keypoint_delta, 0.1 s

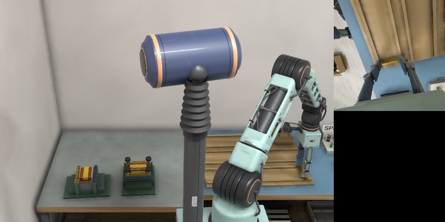R 514 1124 1432, -1 100 -1, -4 1 100, 60. Base. Camera 1170, 0 52 85, 100 1 0

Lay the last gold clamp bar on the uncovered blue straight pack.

R500502500500501500500501500 B500500500
